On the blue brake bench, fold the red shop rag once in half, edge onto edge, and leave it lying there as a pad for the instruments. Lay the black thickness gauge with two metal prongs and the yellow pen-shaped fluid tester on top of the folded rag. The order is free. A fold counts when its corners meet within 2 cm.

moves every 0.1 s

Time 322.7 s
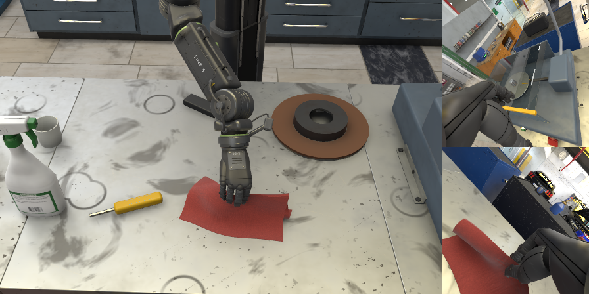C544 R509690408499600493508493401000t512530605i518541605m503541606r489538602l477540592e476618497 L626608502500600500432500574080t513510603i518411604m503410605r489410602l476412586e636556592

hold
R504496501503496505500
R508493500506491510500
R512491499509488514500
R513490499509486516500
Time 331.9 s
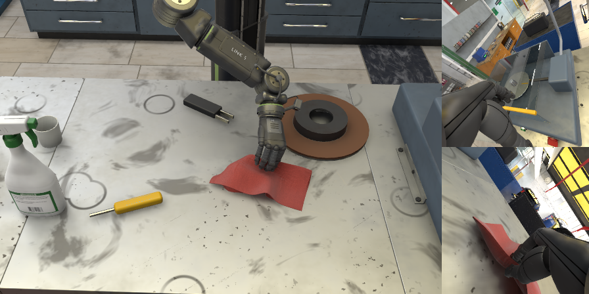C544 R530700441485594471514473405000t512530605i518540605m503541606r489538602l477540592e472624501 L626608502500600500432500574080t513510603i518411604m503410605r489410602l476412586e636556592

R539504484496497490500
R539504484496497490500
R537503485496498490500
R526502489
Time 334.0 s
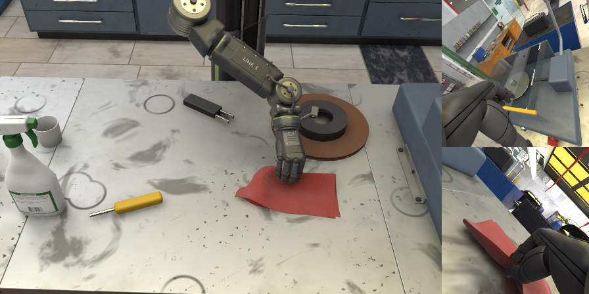C544 R539701433499597474510474404000t512530605i518540605m503541606r489538602l477540592e480629500 L626608502500600500432500574080t513510603i518411604m503410605r489410602l476412586e636556592

R452488494522505494500
R452487494522505494500
R452487493522506494500
R456487493522506494500
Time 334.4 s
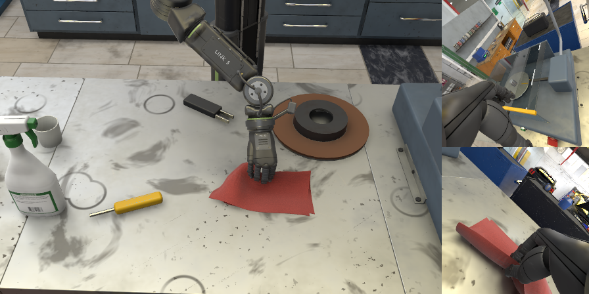C544 R523698431505600498503498400000t512530605i518541605m503542606r489538602l477540592e471619500 L626608502500600500432500574080t513510603i518411604m503410605r489410602l476412586e636556592

R463486493521506495500
R490484495514505500500
R518481497506503506500
R540483499499502511500
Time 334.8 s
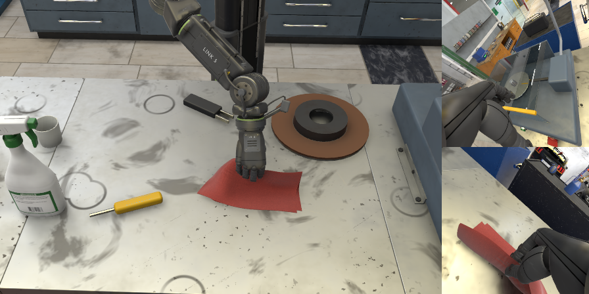C544 R521693429505599513498513401000t512530605i518541605m503542606r489538602l477540592e471615499 L626608502500600500432500574080t513510603i518411604m503410605r489410602l476412586e636556592

R549488501494500512500
R547498504488498508500
R540509507483495504500
R535517509479493501500
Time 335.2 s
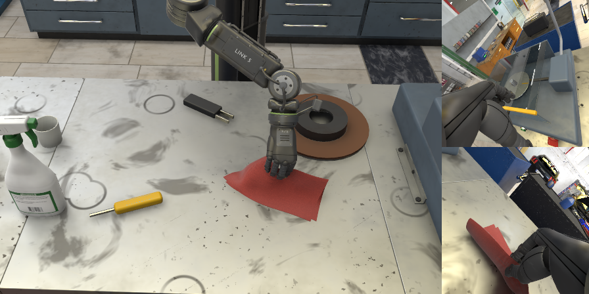C544 R534693429495600503499503400000t512530605i518541605m503542606r489538602l477540592e479620496 L626608502500600500432500574080t513510603i518411604m503410605r489410602l476412586e636556592

R532521511478491500500
R533523512478491499500e517524504
R532523511479491499500
R524516508484493499500
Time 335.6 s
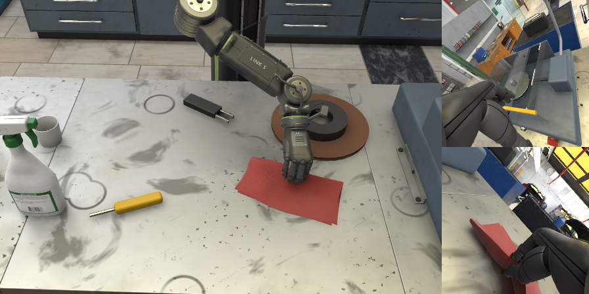C544 R545701432496597475510476403000t512530605i518541605m503541605r489538602l477540592e484628497 L626608502500600500432500574080t513510603i518411604m503410605r489410602l476412586e636556592

R513509505491496499500
R504502503
hold
hold
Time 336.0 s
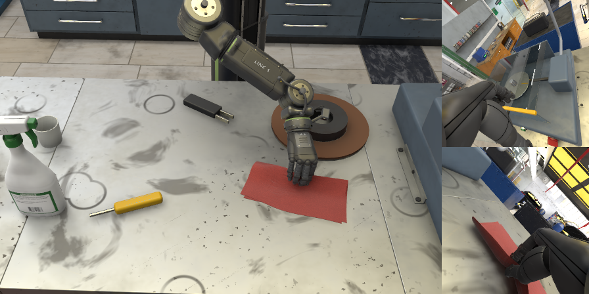C544 R547702432498596470512471405000t512530605i518541605m503541605r489538602l477540592e486631498 L626608502500600500432500574080t513510603i518411604m503410605r489410602l476412586e636556592

hold
hold
Rt505537480i497481490m501491495r500501500l500501500
Rt503521491i499493496m500499498r500507500l499505500
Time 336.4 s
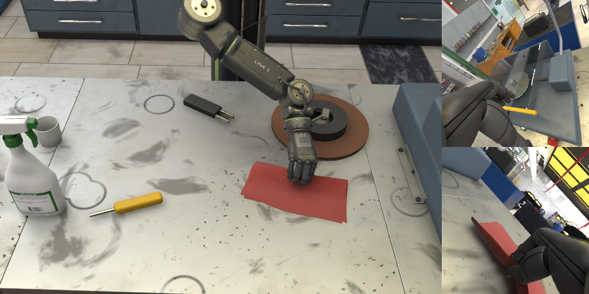C544 R547702432498596471512471405000t512530605i518541605m503541605r489538602l477540592e486631498 L626608502500600500432500574080t513510603i518411604m503410605r489410602l476412586e636556592

Rt501502498i500508500m500510500r500513500l499513501
Rt501495499i500513500m500511500r500513500l500513500
Rt501493500i499513500m501511500r500509500
Rr500505500l501505499
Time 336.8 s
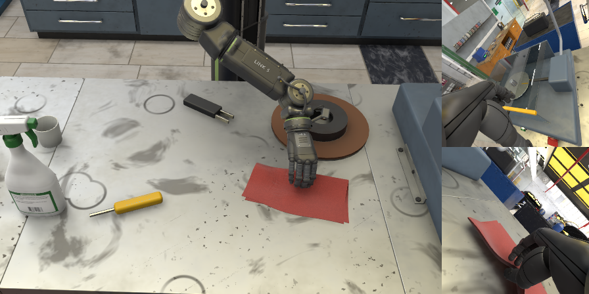C544 R547702432498596470512471405015t513526604i518554605m504554605r489553602l477553592e486631498 L626608502500600500432500574080t513510603i518411604m503410605r489410602l476412586e636556592

Ri500503500m500502500l500503500
Rt500499500
R500494503502500500500t500495500i500504500m500504500r500506500l500507500
R499486507505500501500t500492500i500507500m500508500r500509500l500509500
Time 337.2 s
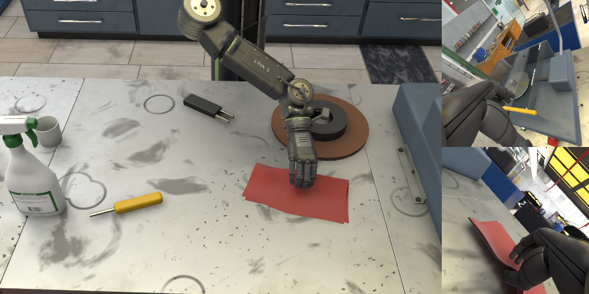C544 R547702432498596472512472405022t513522604i518557605m503557605r489557602l477559592e486630498 L626608502500600500432500574080t513510603i518411604m503410605r489410602l476412586e636556592

R498478510508500501500
R497474511510500502500
R487475508510500502500t500497500i500503500m500503500r500503500l500503500
R469479502508499503500t500492500i500507500m500507500r500507500l500507500
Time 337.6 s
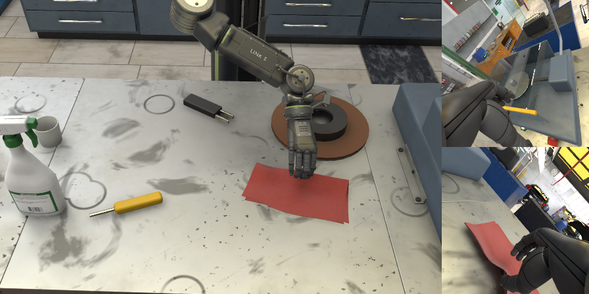C544 R545694435496598481512482402035t513516604i518563605m503563605r489564602l476565592e482625497 L626608502500600500432500574080t513510603i518411604m503410605r489410602l476412586e636556592

R452484496506498503500i500507500m500507500l500507500
R441488492504497503500
R437490489503497503500
R435491488502497503500
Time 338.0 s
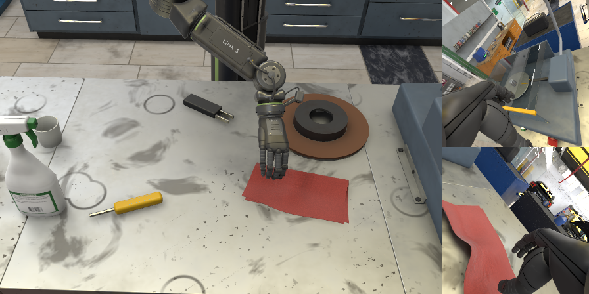C544 R526691433493599486516487402048t513509604i518569605m503570605r489569602l476572592e471616499 L626608502500600500432500574080t513510603i518411604m503410605r489410602l476412586e636556592

R435492488502497504500
R435493488502497504500
R435494489503497504500
R434495489503497503500
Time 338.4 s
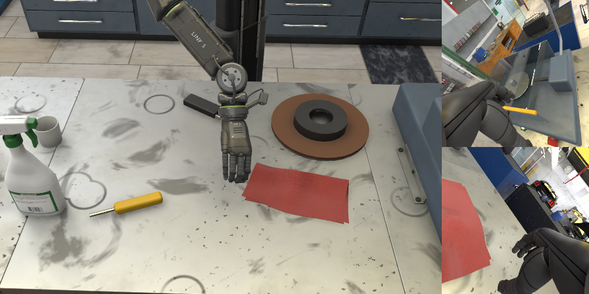C544 R508689429490599488519490402048t513509604i518569605m503570605r489569602l476572592e462608503 L626608502500600500432500574080t513510603i518411604m503410605r489410602l476412586e636556592

R434497488502497504500
R434499488502497504500
R434500488501497504500
R435502489502497504500
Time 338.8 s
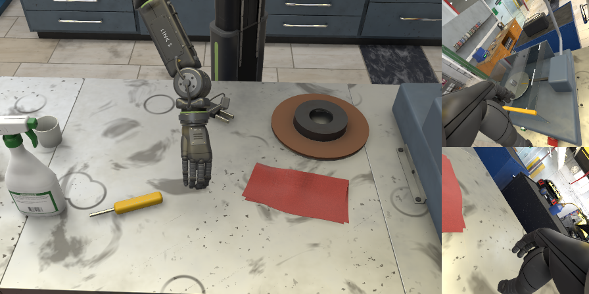C544 R486689425487599491523494403048t513509604i518569605m503570605r489569602l476572592e458603506 L626608502500600500432500574080t513510603i518411604m503410605r489410602l476412586e636556592

R436503489502497504500
R438504489502497503500
R439504489501497504500
R440503488501497504500
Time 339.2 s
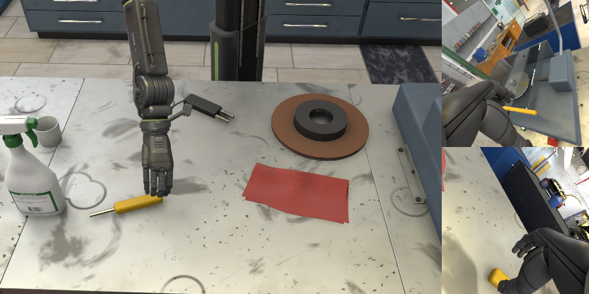C544 R463691421483598494527499404048t513509604i518569605m503570605r489569602l476572592e457603506 L626608502500600500432500574080t513510603i518411604m503410605r489410602l476412586e636556592

R445502490
R462500493499498502500
hold
hold
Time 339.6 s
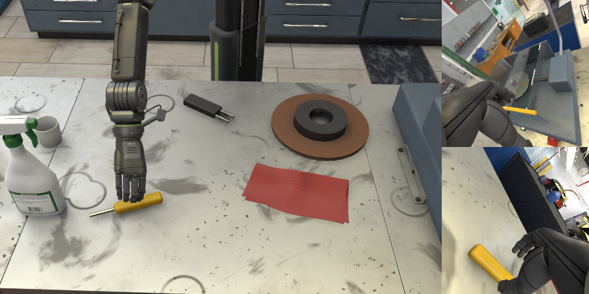C544 R451692418481598493529499404048t513509604i518569605m503570605r489569602l476572592e459608505 L626608502500600500432500574080t513510603i518411604m503410605r489410602l476412586e636556592

R499499502
hold
hold
R500501502
R499514501
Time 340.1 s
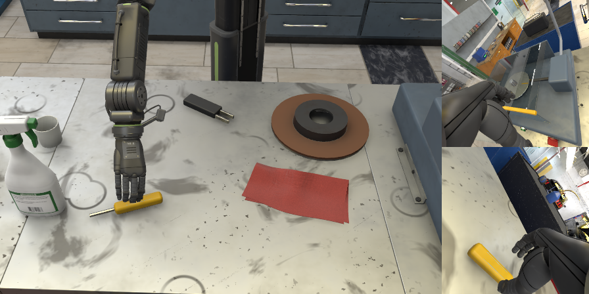C544 R450692418480598493529499404048t513509604i518569605m503570605r489569602l476572592e459609505 L626608502500600500432500574080t513510603i518411604m503410605r489410602l476412586e636556592

R499528500
R499534501501500500500
R499530502
R499519503
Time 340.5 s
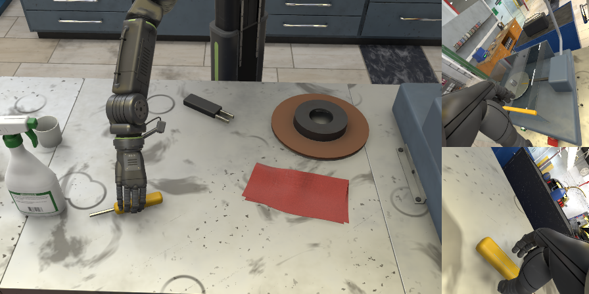C544 R450701418481598494529500404048t513509604i518569605m503570605r489569602l476572592e465619504 L626608502500600500432500574080t513510603i518411604m503410605r489410602l476412586e636556592

R500509503
hold
Rt500504500i500497500m500497500r500497500l500498500
Rt500506500i500495500m500495500r500495500l500496500
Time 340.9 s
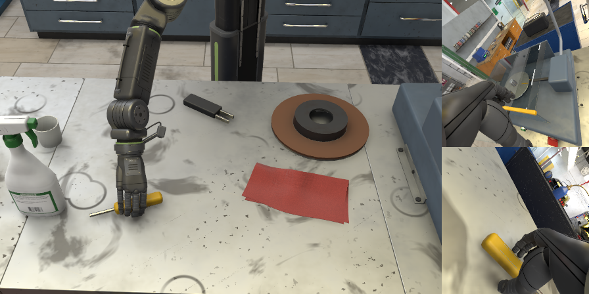C544 R450704418480598494529500404047t513510604i518569605m503569605r489569602l476571592e467623504 L626608502500600500432500574080t513510603i518411604m503410605r489410602l476412586e636556592

Rt500506500i500495500m500495500r500495500
Rt500505500i500495500m500495500r500495500l500496500
Rt500504500i500495500m500495500r500495500l500496500
Rt500504500i500495500m500495500r500495500l500496500
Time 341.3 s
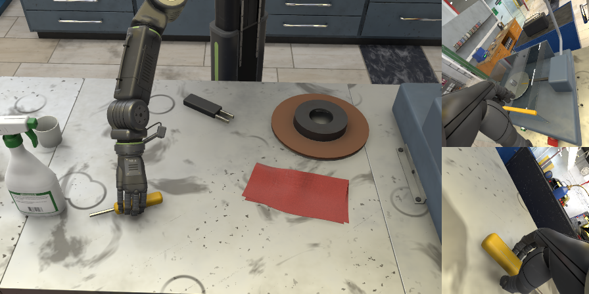C544 R450704418480598494529500404034t513516605i518562605m503563605r489562602l476566592e467623504 L626608502500600500432500574080t513510603i518411604m503410605r489410602l476412586e636556592

Rt500504500i500496500m500495500r500495500l500496500
Rt500504500i500496500m500495500r500495500l501496500
Rt499504500i500496500m500495500r500495500l501496500
Rt499504500i500496500m500495500r500494500l500496500
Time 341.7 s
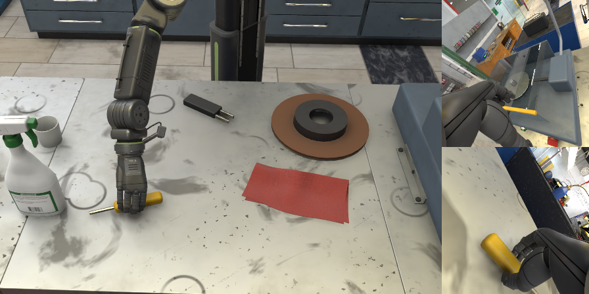C544 R450704418480598494529500404024t513520605i518557605m503557605r489557602l477561592e467623504 L626608502500600500432500574080t513510603i518411604m503410605r489410602l476412586e636556592

Rt499500500i500495500m500499500r500494500l500495500
Rt500506498i500498499m500499499r500499499l500493500
Rt501516495i500495498m500497498r501497499
Rt502525492i500491497m500494498r501497499
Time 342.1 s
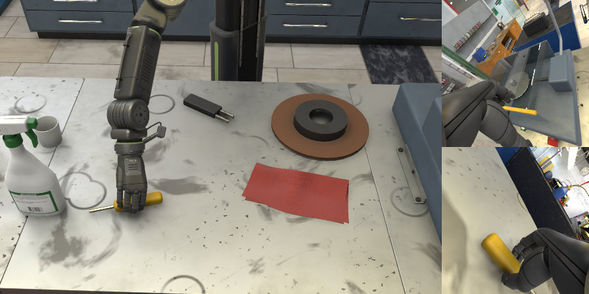C544 R450704418480598494529500404022t513521604i518556605m503556605r489555602l477554592e467623504 L626608502500600500432500574080t513510603i518411604m503410605r489410602l476412586e636556592

Rt502524492i499489497
Ri499488497m500493498r500496499
Ri499487496
Rt500522492
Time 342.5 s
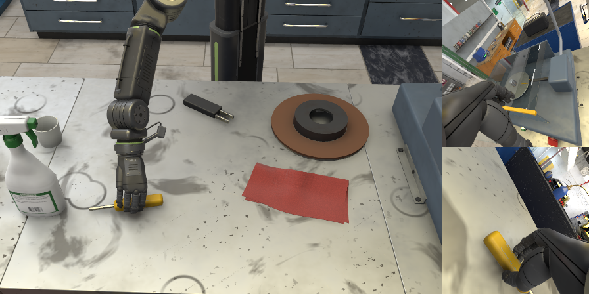C544 R450704418480598494529500404020t514523604i517557605m503555605r489554603l477553592e467623504 L626608502500600500432500574080t513510603i518411604m503410605r489410602l476412586e636556592

hold
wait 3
R501497503
Rt499522492m501493497r501496499
hold
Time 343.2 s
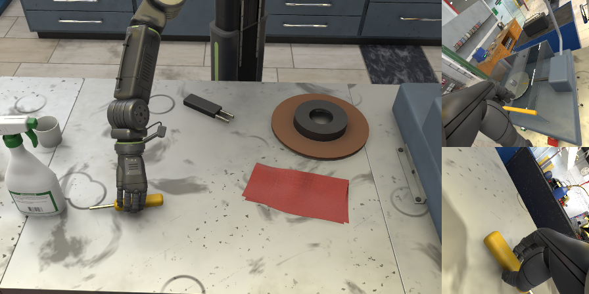C544 R450704418480598494529500404020t514523604i517556605m503555605r489554603l477553592e466622504 L626608502500600500432500574080t513510603i518411604m503410605r489410602l476412586e636556592

hold
hold
R501480502499501500500t498522493
R503464502500502500500
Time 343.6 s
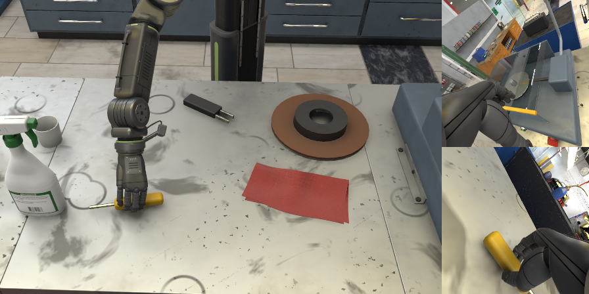C544 R450701418480598494529500404020t514522604i517556605m504555605r490554603l477553592e465621504 L626608502500600500432500574080t513510603i518411604m503410605r489410602l476412586e636556592

R515459502500504500500
R529466504500506500500
R546476503500508499500
R558483502500509499500
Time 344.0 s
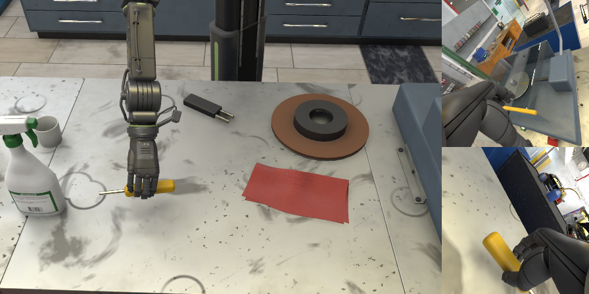C544 R460691418480598496522500403021t513522605i517556605m504555605r490554603l477553592e460607505 L626608502500600500432500574080t513510603i518411604m503410605r489410602l476412586e636556592

R567487500500509500500
R570489499499509500500
R571490499498510500500
R572492499498510500500e524511485
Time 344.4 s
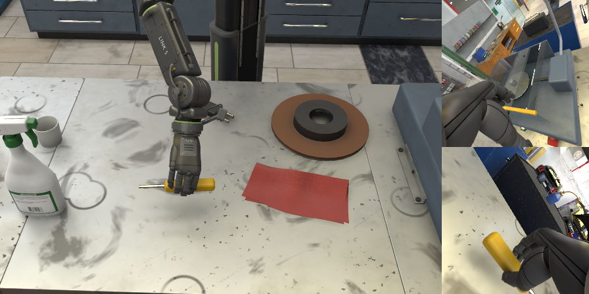C544 R479689418479598498514501401021t513522605i517556605m504555605r490554603l477553592e462607503 L626608502500600500432500574080t513510603i518411604m503410605r489410602l476412586e636556592

R572494499499510500500
R572496499499510500500
R573498500499510500500
R572501500500510500500
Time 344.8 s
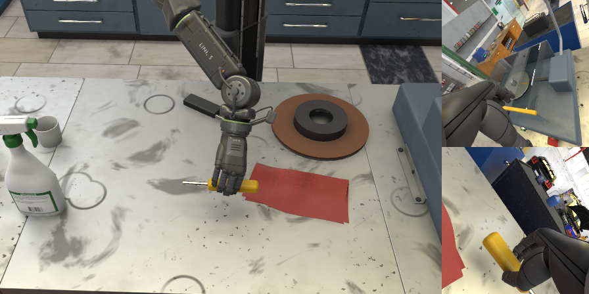C544 R506688417479598499500500400021t513522605i517556605m504555605r490554603l477553592e472612497 L626608502500600500432500574080t513510603i518411604m503410605r489410602l476412586e636556592

R572502500500510500500
R572504500500510500500
R572505501499510500500
R572506501499510500500
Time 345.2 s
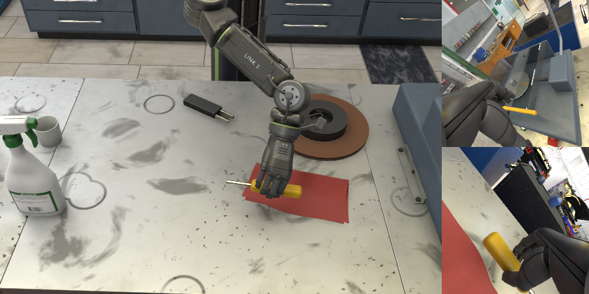C544 R526689416479598502490500400021t513522605i517556605m504555605r490554603l477553592e490619492 L626608502500600500432500574080t513510603i518411604m503410605r489410602l476412586e636556592

R565510501500509500500t498522492i501488496m500494498
R552516501500508500500
R535523502
R518528502
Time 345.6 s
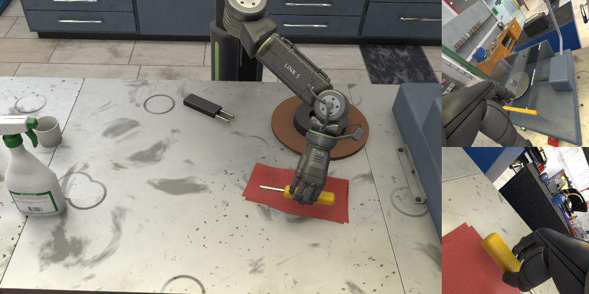C544 R545694415480598504481500402021t512522604i518555605m503555605r490554603l477553592e511625492 L626608502500600500432500574080t513510603i518411604m503410605r489410602l476412586e636556592

R507526503
R501520503i499490497r500495498
R499512503499500500500t499511497i500495499m500497499r500497499
Rt500499500i501500500m500501500r501500500
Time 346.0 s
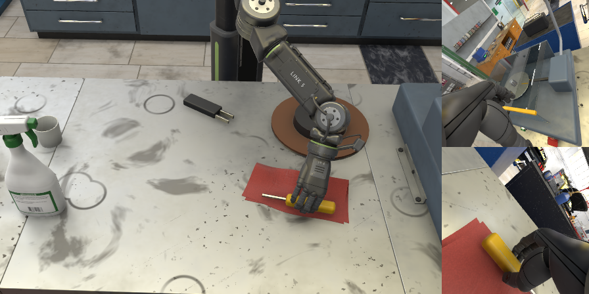C544 R547702415480598504480500402021t512522605i518555605m503555605r489554603l477553592e519628494 L626608502500600500432500574080t513510603i518411604m503410605r489410602l476412586e636556592

R500501502i500501500r500501500l500501500
Rt500499500i500502500m500502500r500502500l500502500
Rt500499500i500502500m500502500r500503500l500503500
Rt500497500i500503500m500503500r500504500l500504500
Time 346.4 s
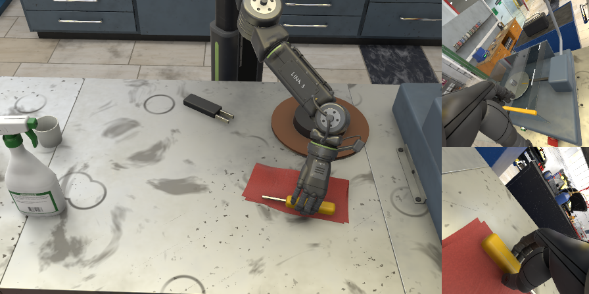C544 R547703415480598504480499402026t512519605i519558605m503558605r490557603l477555592e520629494 L626608502500600500432500574080t513510603i518411604m503410605r489410602l476412586e636556592

Rt500494500i500507500m500507500r500509500l500510500
Rt500495500i499505500l500510500
Rt500497500r500505499l500508500
Ri499501500r500501499
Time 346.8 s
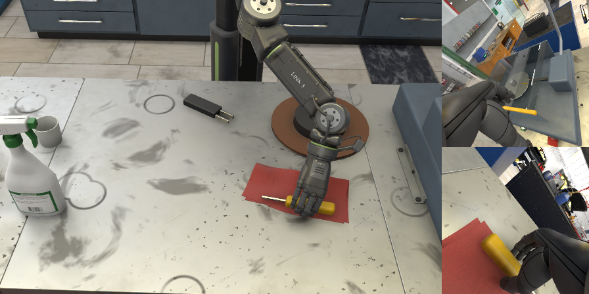C544 R547703415480598504480499402037t512514605i518563605m503564605r489565603l477565592e520629494 L626608502500600500432500574080t513510603i518411604m503410605r489410602l476412586e636556592

hold
Rt500501500
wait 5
R499499502
hold
hold
R499498503
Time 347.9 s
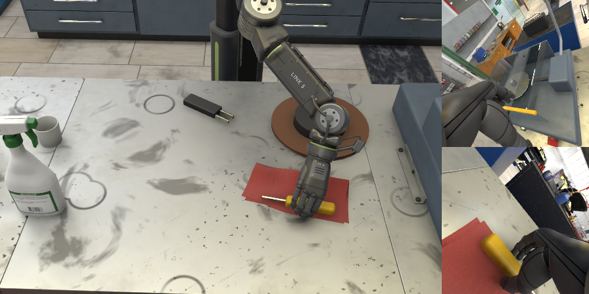C544 R547703415480598504480499402036t512515605i517564605m503564605r489565602l477566592e520629494 L626608502500600500432500574080t513510603i518411604m503410605r489410602l476412586e636556592

hold
hold
R499484503
R498470504500501500500t500497500i500503500m500502500r500502500l500502500e478484490
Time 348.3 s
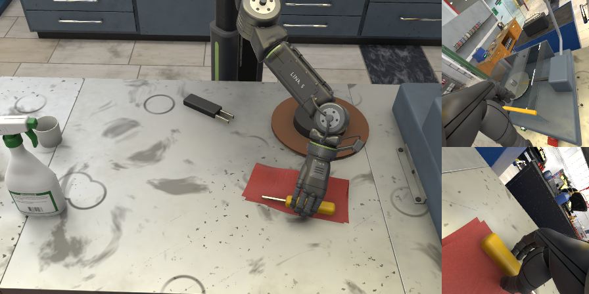C544 R547703415480598504480500402036t512515605i517564605m503564605r489565602l477566592e519629494 L626608502500600500432500574080t513510603i518411604m503410605r489410602l476412586e636556592

R493460512500503499500t500492500i500508500m500508500r500508500l500508500e459478488
R485461523500505498500t500490500i500510500m500510500r500510500e447478491
R474470538499506497500i500508500l501505499e436482496
R466481549499506497500l500503499e433484502
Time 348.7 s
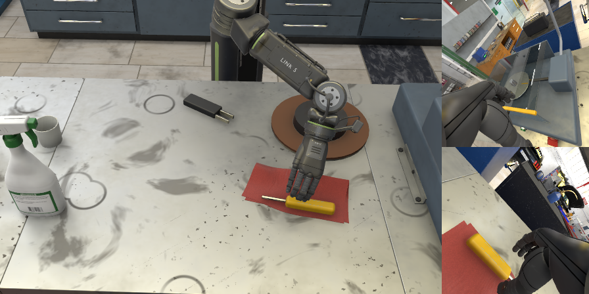C544 R543691421482598503476499403055t512506605i518573605m503573605r489574602l477574592e502622491 L626608502500600500432500574080t513510603i518411604m503410605r489410602l476412586e636556592

R462489556499507497500
R460493559500507497500
R460494560500507497500
R460495560500507497500
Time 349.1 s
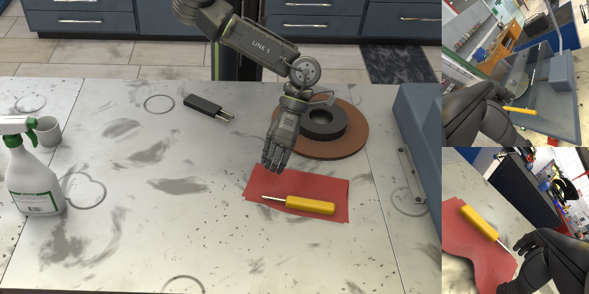C544 R532688436485599503470498405057t512505605i518575605m503574605r489575602l477575592e481617494 L626608502500600500432500574080t513510603i518411604m503410605r489410602l476412586e636556592

R460496560500507497500
R460498560500507496500e459474516
R460499560500507497500e465472515
R460501560500507497500e467472516
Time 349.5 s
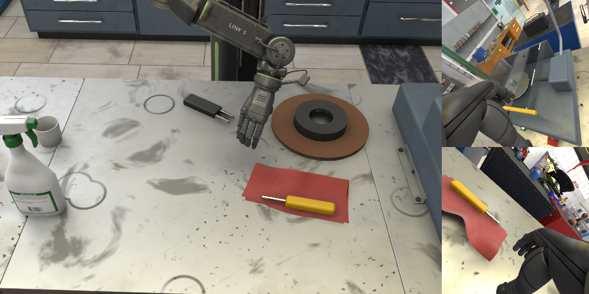C544 R520687455489599502463498407057t512505605i518575605m503574605r489575602l477575592e467609500 L626608502500600500432500574080t513510603i518411604m503410605r489410602l476412586e636556592

R460502560500508497500e469477518
R461503557500508496500e472481519
R470503545500506497500e479487515
R480503531
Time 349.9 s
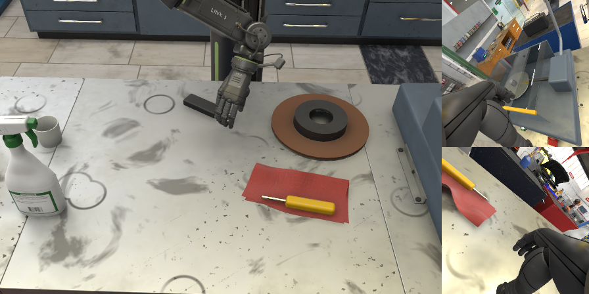C544 R506688475494600502455499411057t512505605i518575605m503574605r489575602l477575592e457602506 L626608502500600500432500574080t513510603i518411604m503410605r489410602l476412586e636556592

R488503520500502499500
R491502514500502499500
R492501513
R492500513500502500500
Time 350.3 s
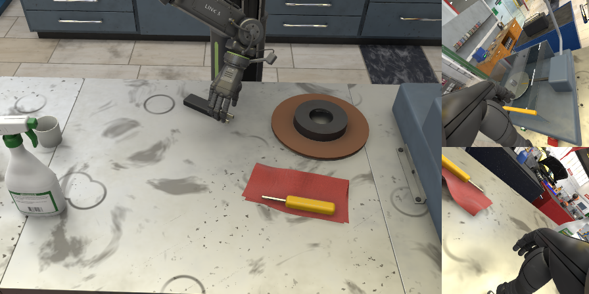C544 R503689481495600502453499412057t512505605i518575605m503574605r489575602l477575592e455601508 L626608502500600500432500574080t513510603i518411604m503410605r489410602l476412586e636556592

R492500513
R492500513500502500500
R493500512
R492501513500502499500
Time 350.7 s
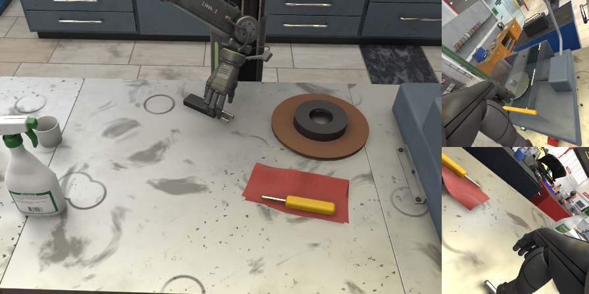C544 R501689484495600502451499413057t512505605i518575605m503574605r489575602l477575592e454600509 L626608502500600500432500574080t513510603i518411604m503410605r489410602l476412586e636556592

R485503524499503498500e495491504 Le500501500
R474505539498505498500
R466506551498506497500
R463506555498507497500
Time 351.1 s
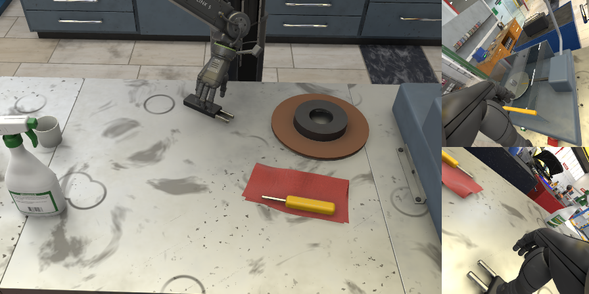C544 R494691494497600500447499415057t512505605i518575605m503574605r489575602l477575592e452596511 L626608502500600500432500574080t513510603i518411604m503410605r489410602l476412586e636556592

R471504544
hold
hold
hold
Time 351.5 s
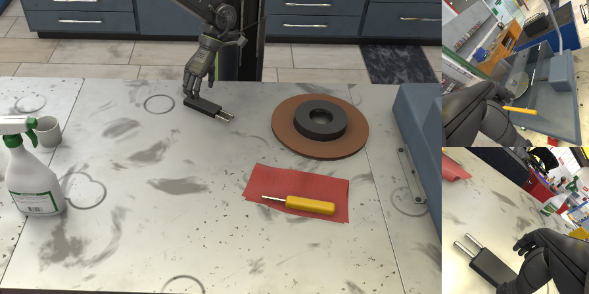C544 R486692505499600499444499417057t512505605i518575605m503574605r489575602l477575592e450594513 L626608502500600500432500574080t513510603i518411604m503410605r489410602l476412586e636556592

hold
R500499502
R500505502
R499519501
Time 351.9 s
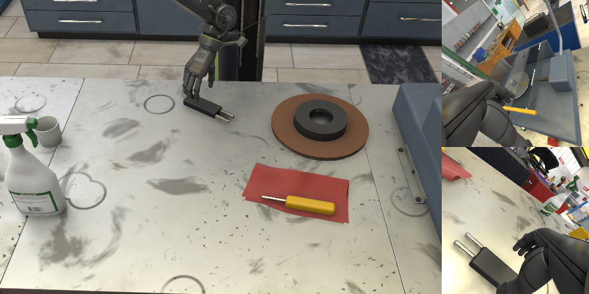C544 R486692505499600500443499418057t512505605i518575605m503574605r489575602l477575592e450594512 L626608502500600500432500574080t513510603i518411604m503410605r489410602l476412586e636556592

R500531500
R500534500
R500527500
R500516501
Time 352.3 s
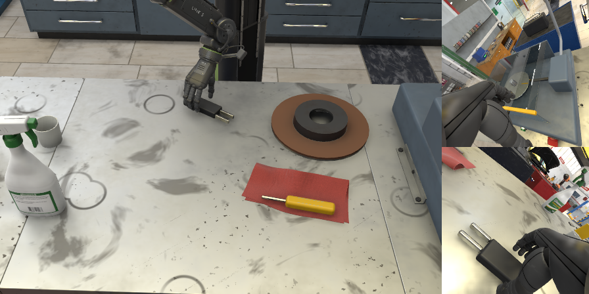C544 R486702505499600500444499417057t512505605i518575605m503574605r489575602l477575592e453603510 L626608502500600500432500574080t513510603i518411604m503410605r489410602l476412586e636556592

hold
hold
Rt500504500i500495500m500496500r500495500l500496500
Rm500495500l500496500
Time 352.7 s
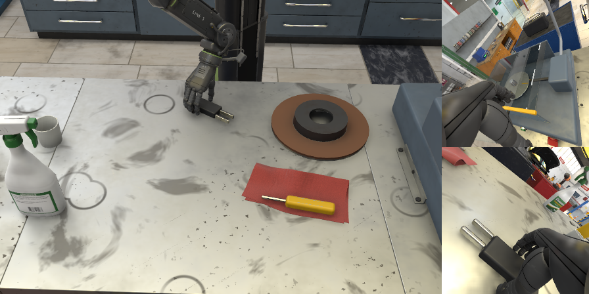C544 R486704505499600500444499417056t512505605i518574605m503574605r489574602l477574592e454604509 L626608502500600500432500574080t513510603i518411604m503410605r489410602l476412586e636556592

Rt500504500i500495500m500495500r500495500l500497500
Rt500504500i500495500m500495500r500495500l500501499
Ri500495500m500495500r500495500l499502498
Rt500504500i500495500m500495500r500495500
